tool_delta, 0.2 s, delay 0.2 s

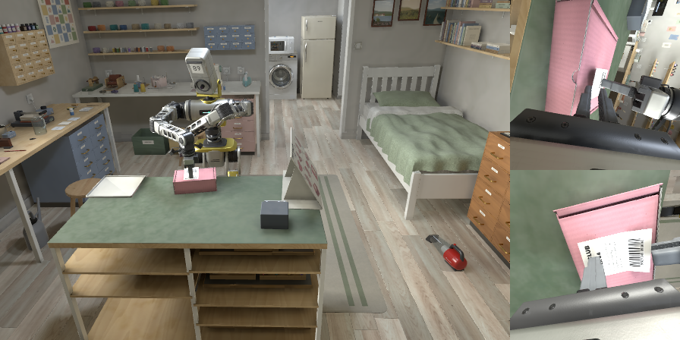R -352 800 1660, -1 100 7, -13 -7 99, 0. L -369 783 1756, 28 49 -82, 7 -87 -50, 14. Base. Camera 1704, -1 42 91, 100 3 0

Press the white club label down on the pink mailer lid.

R501500501500500500500 L527509475500500500517 B500500500
